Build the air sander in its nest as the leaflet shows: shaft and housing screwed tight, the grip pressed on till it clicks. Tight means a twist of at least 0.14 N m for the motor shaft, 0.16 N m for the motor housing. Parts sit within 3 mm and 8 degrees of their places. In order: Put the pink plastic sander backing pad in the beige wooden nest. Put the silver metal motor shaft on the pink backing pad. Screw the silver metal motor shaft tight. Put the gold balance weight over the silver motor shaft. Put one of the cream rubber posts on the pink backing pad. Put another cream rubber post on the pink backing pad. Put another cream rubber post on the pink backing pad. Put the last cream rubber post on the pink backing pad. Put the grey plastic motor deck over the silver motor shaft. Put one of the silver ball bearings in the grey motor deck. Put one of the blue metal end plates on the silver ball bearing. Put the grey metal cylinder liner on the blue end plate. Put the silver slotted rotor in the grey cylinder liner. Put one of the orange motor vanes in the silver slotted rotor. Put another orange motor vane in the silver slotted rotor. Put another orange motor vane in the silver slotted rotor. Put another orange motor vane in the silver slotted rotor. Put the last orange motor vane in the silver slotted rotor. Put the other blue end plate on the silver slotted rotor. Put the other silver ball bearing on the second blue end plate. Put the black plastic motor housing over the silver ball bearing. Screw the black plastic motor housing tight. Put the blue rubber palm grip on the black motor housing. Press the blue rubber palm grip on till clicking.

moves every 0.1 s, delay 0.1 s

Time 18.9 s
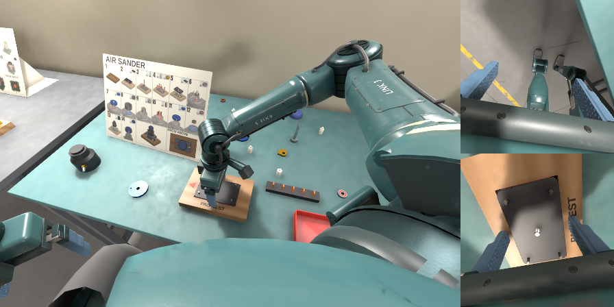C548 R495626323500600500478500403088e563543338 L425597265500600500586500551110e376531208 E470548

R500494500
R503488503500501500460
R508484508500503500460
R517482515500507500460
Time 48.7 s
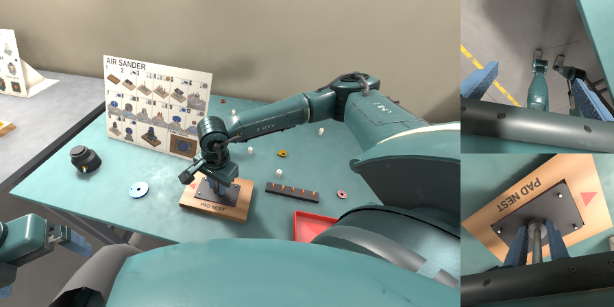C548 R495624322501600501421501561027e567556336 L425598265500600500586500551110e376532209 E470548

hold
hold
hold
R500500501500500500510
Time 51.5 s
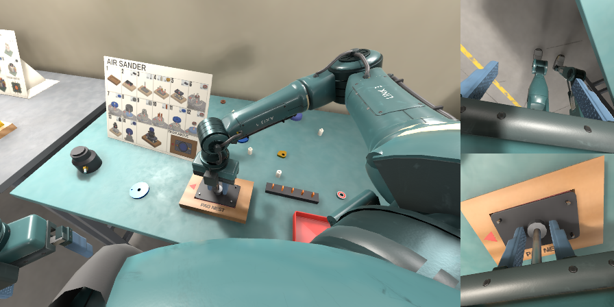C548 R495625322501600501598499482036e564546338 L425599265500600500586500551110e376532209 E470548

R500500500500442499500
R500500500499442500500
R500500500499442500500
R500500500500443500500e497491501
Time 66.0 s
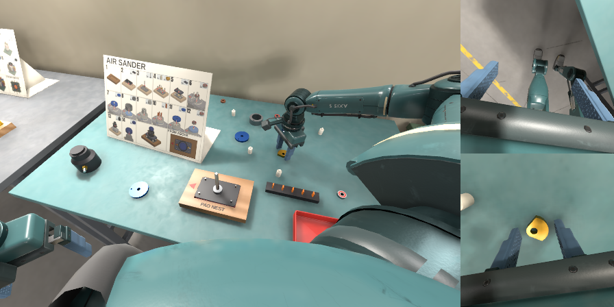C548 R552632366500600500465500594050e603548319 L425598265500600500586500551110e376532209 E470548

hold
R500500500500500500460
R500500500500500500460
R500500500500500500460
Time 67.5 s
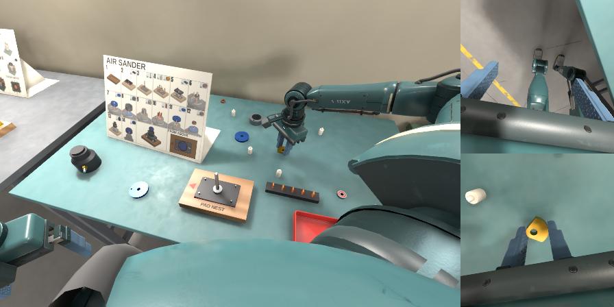C548 R550626364500600500450500587030e604547318 L425598265500600500586500551110e376532209 E470548

R477483483500453500500
R476485482500452500500
R477485483500452500500
R477486483500452500500
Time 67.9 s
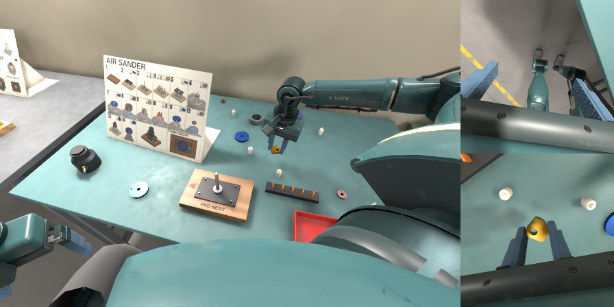C548 R541619357500600500408500540030e604546319 L425598265500600500586500551110e376532209 E470548

R477486483499452500500
R476487483499452499500e490498509
R477487482500452500500e489496509
R477488482500452500500e489497509
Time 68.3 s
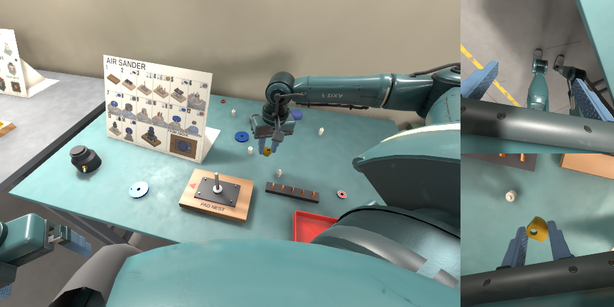C548 R532613350500600500404500473030e600546322 L425598265500600500586500551110e376532209 E470548

R477489482500452500500e489499509
R477489483500452500500e487498510
R477489483500452500500
R477489483500452500500
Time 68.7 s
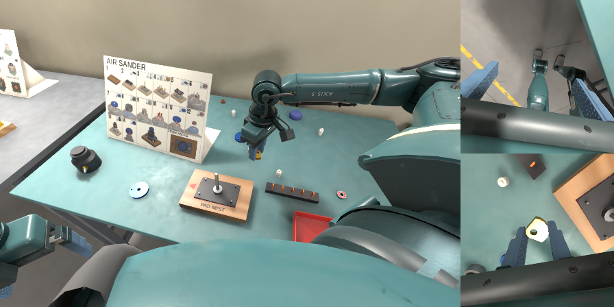C548 R522609343500600500444500417030e595545325 L425599265500600500586500551110e376532209 E470548

R477490482500452500500
R477491482500452500500
R477491483500452500500
R477491483500452500500
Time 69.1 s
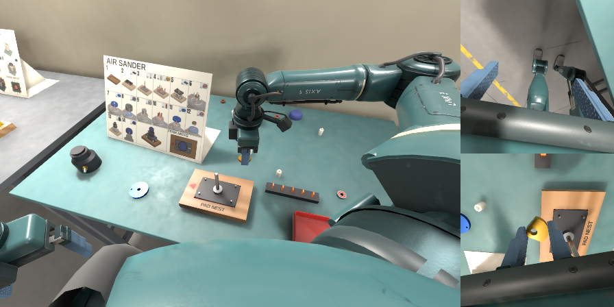C548 R513604335500600500510500400030e588545330 L425598265500600500586500551110e376532209 E470548

R477492483500452500500e477494511
R477493483500452500500e477496510
R478495483500454500500e478497509
R480497484500457500500
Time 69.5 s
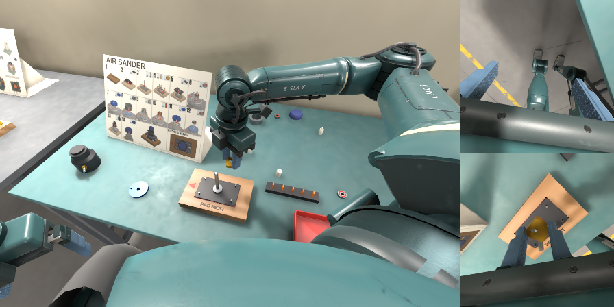C548 R504601328500600500571500430030e579543334 L425598265500600500586500551110e376532209 E470548

R484502488500466500500
R489504492499476500500
R495505495499488500500
R498502498500496501500
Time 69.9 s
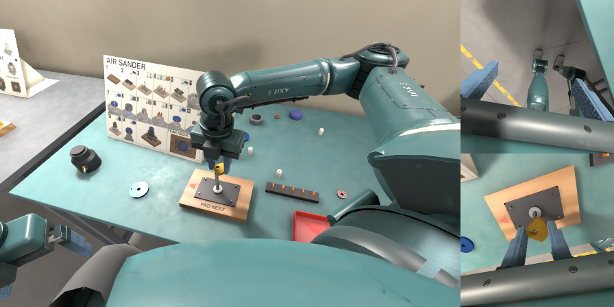C548 R497601323501600500596499473030e571544337 L425598265500600500586500551110e376532209 E470548

hold
hold
R499502499
R499505498
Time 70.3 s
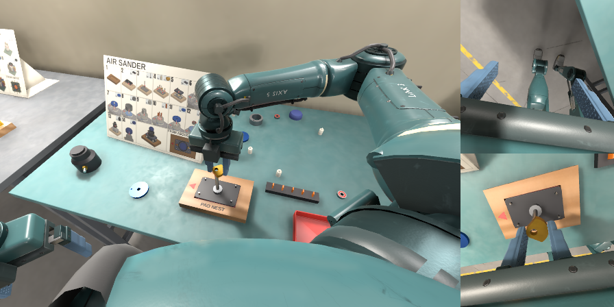C548 R496602322500600500597500476030e570544337 L425598265500600500586500551110e376532209 E470548

R499506498
R500506499
hold
hold
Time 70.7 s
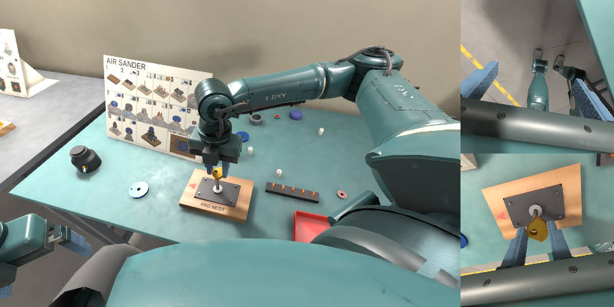C548 R496604322500600500597500476030e570545337 L425598265500600500586500551110e376532209 E470548

hold
R500509500
R500518500
R500525500
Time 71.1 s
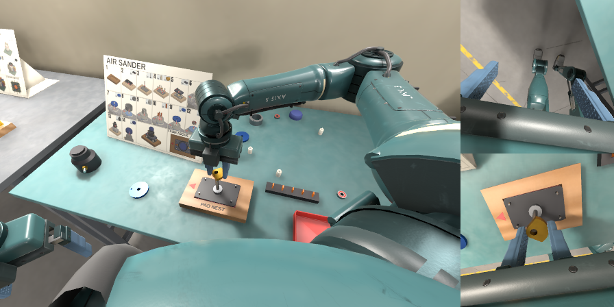C548 R496605322500600500597500476030e570546337 L425598265500600500586500551110e376532209 E470548

R500526500
R500526500
R500524499
R500519500
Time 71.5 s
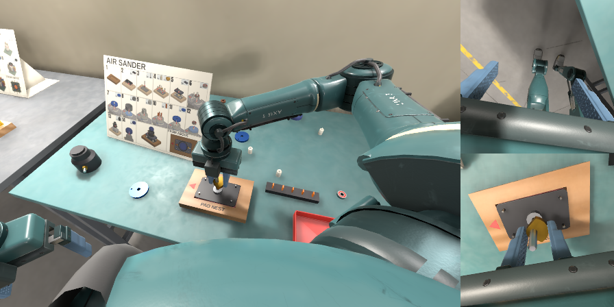C548 R496616322500600500597500476030e569551336 L425598265500600500586500551110e376532209 E470548

R500513500
R500507500
hold
hold
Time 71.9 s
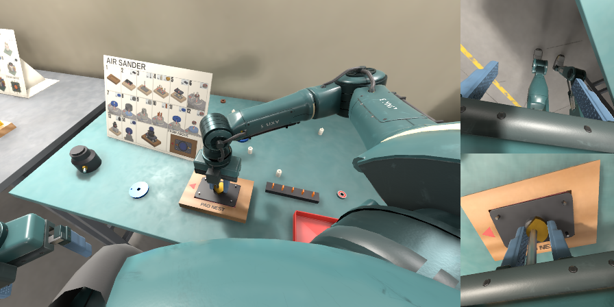C548 R496622322500600500597500476030e569554336 L425598265500600500586500551110e376532209 E470548

hold
R500500500500500500510
hold
hold
hold
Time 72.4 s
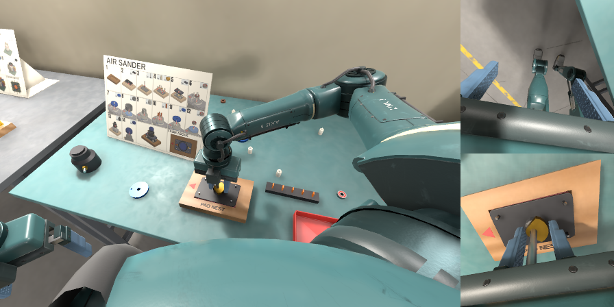C548 R496622322500600500597500476039e569554336 L425598265500600500586500551110e376532209 E470548

R500492500
R500479500
R500465500
R500457500e500479502
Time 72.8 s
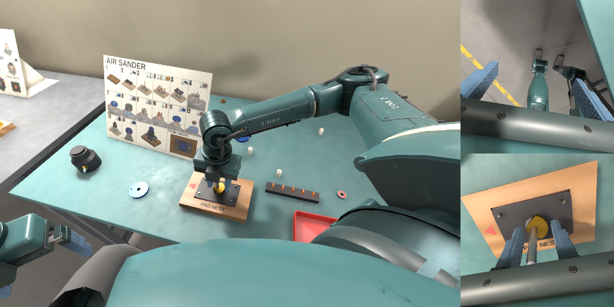C548 R496618322500600500597500476040e569552336 L425598265500600500586500551110e376532209 E470548

R502459504500506499495e503477502
R505471510500515499500e507484500
R508482517500527499500
R511486524501538499500
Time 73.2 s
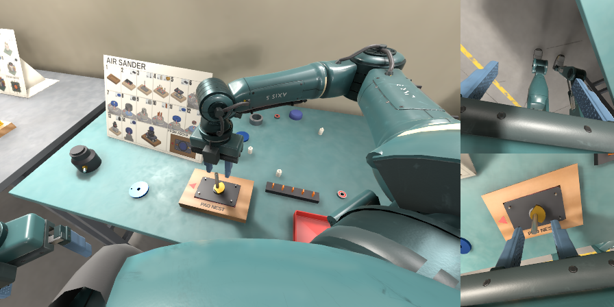C548 R497603323500600500594500467040e571544337 L425598265500600500586500551110e376532209 E470548

R514489529501544499500
R515491530501547499500
R515493530501548498500
R515494530501548497500
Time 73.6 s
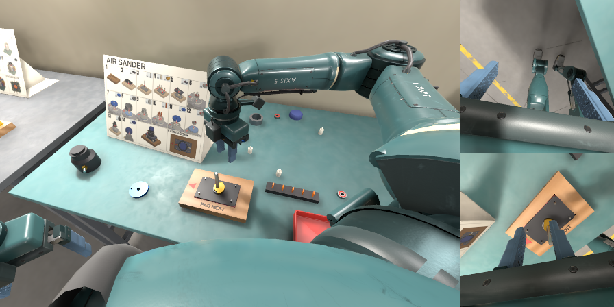C548 R502598334502600501559500420035e577542335 L425598265500600500586500551110e376532209 E470548

R515495530501547497500e506494498
R515495530501547496500
R515495530500548496500
R515496529499548496500
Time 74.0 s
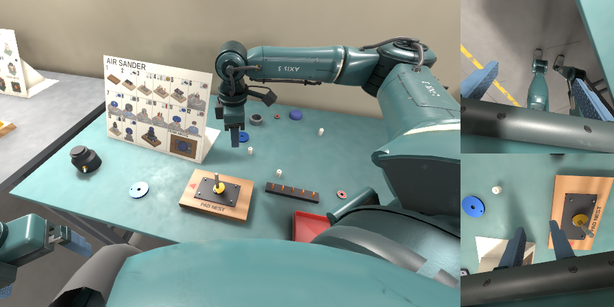C548 R508596347506600499495500400035e579541334 L425598265500600500586500551110e376532209 E470548

R515496530499548496500
R515496530498548496500
R515497530497547497500
R515497529497547497500
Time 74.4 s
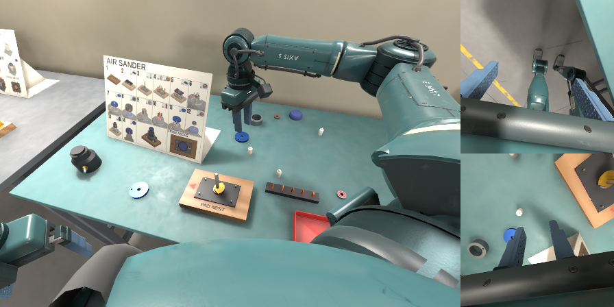C548 R514594359509599492432500427035e579541334 L425599265500600500586500551110e376532209 E470548

R515497529496547498500e498498501
R514497529496547499500e498497501
R515498530496547499500e498498501
R515498530495547500500
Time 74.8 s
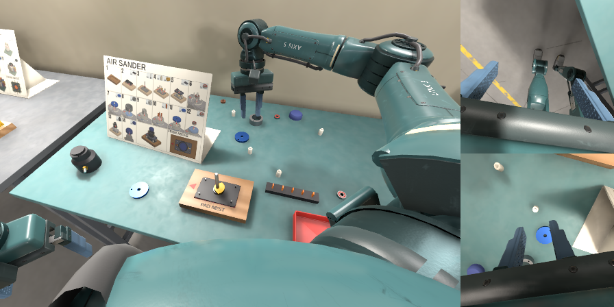C548 R520592371502598481401499486035e578541335 L425599265500600500586500551110e376532209 E470548

R515498530495547501500
R515498529495547502500
R515499528496546503500
R514500527497544504500
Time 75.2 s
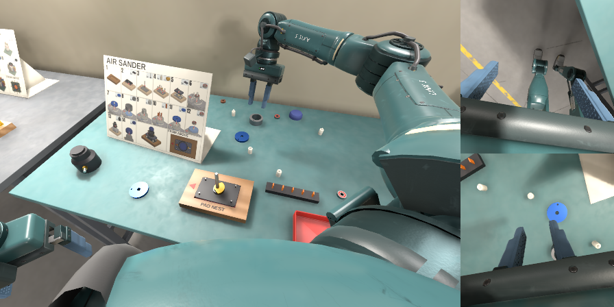C548 R526591384486596477414500551035e577541335 L425598265500600500586500551110e376532209 E470548

R512500524498538504500
R509500518498529503500
R506501511499518502500
R502501505500508501500
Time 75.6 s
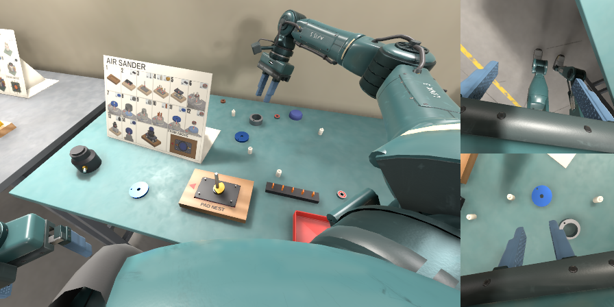C548 R530591393471594484453500588035e579542334 L425598265500600500586500551110e376532209 E470548

hold
hold
hold
hold
R501502502502495496500
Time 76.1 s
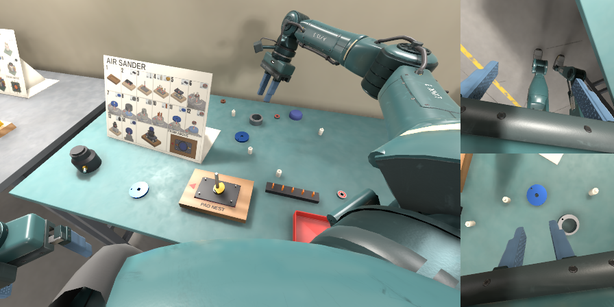C548 R531591395469594486460500592035e580542334 L425598265500600500586500551110e376532209 E470548

R501504505504489492500
R502507509506480489500
R503510512508473487500
R502512515510468487500
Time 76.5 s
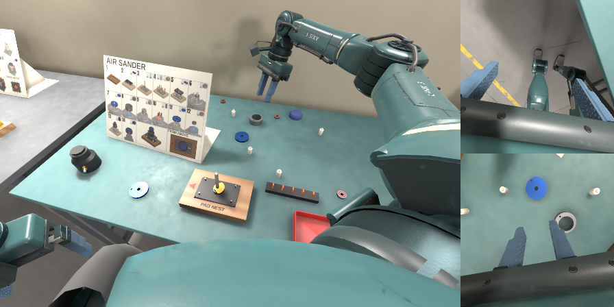C548 R532593397479597487446500584035e575541335 L425598265500600500586500551110e376532209 E470548

R500513517512466488500
R496514519513465490500
R492515521514466492500
R487516524516467494500
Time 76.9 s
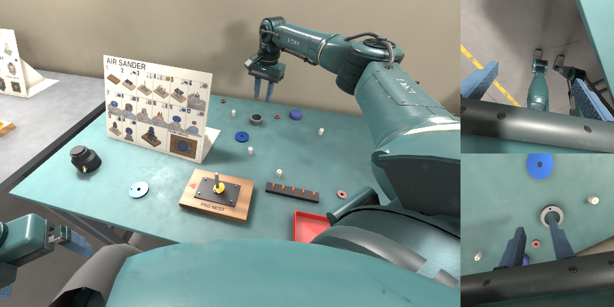C548 R531598403499600499414500550035e567542337 L425598265500600500586500551110e376532209 E470548

R483517526517468495500
R480519528519469497500
R478520529520471499500
R477521529521474501500
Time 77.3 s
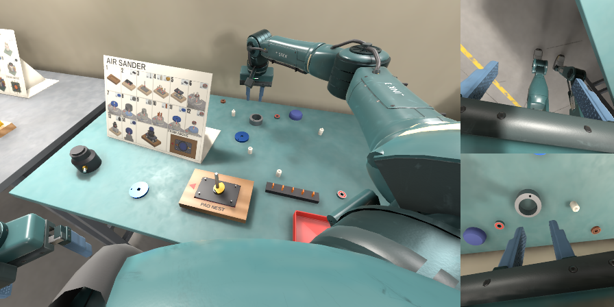C548 R525605414502597524400500506035e565545338 L425598265500600500586500551110e376532209 E470548

R475522528521477503500
R471523524521482505500
R469523518520488506500e493516499
R473520510515494505500
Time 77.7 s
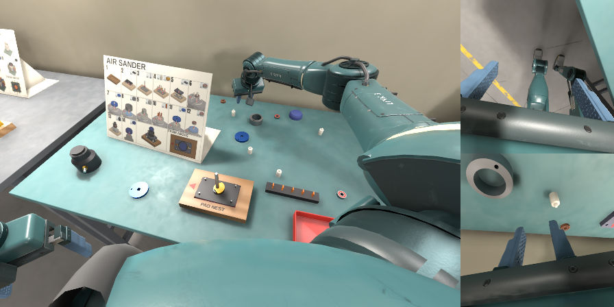C548 R514615425487586549404500473035e563552337 L425598265500600500586500551110e376532209 E470548

R481516504509499504500
R490509501504501502500
R497504500
hold
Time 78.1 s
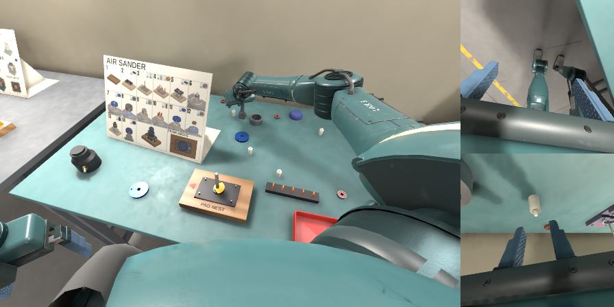C548 R506621428480577561405500469035e560556337 L425598265500600500586500551110e376532209 E470548

hold
hold
R500510498
R500519497
